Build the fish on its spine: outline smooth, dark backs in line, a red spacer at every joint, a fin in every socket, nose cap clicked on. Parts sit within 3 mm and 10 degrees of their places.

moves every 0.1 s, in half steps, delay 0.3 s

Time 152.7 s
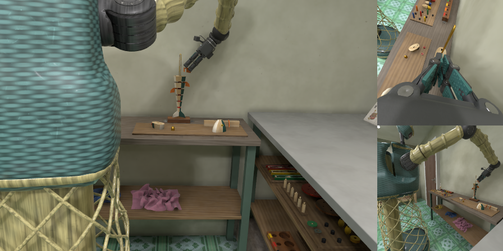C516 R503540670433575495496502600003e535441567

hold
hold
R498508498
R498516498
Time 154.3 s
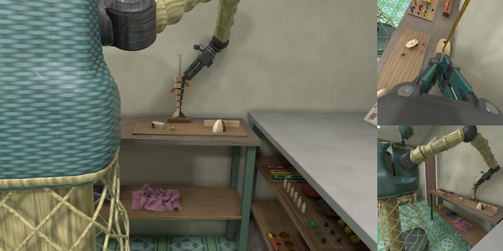C516 R503549670433574496496501600010e535446569

hold
R518492502
R538488501500502500500
R547500492500514500500
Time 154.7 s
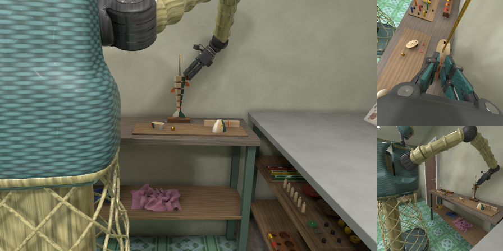C516 R502549670433574496496501600014e535446569

R546514484500526500500
R538522477500532502500
R531530476500534500500
R527534475502536500500
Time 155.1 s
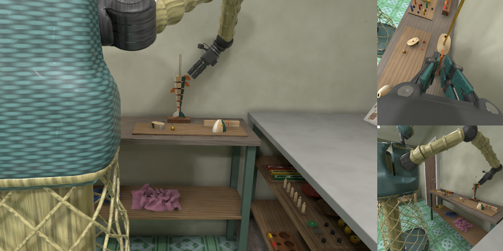C516 R510549670433574499500502600014e539446566

R525534475502538500500
R527532475500538500500e533490460
R529532474500536500500e530492462
R527534475500536500500e532498462
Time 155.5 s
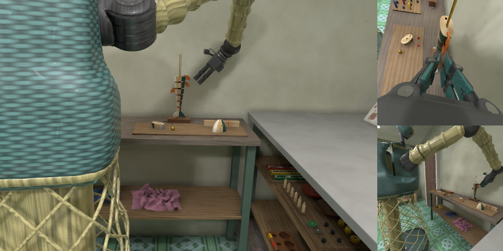C516 R517555665435574516526501597014e548444557

R525532475502536500500e534502462
R527532475502536500500e532504462
R527534475500536500500
R527534475500538502500
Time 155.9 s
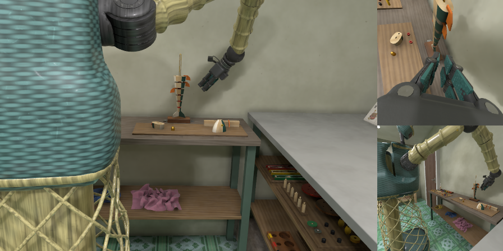C516 R523563659442574534552501585014e556443548

R527532477502538500500
R529534474500536500500
R529534474500536500500
R529534474502536500500
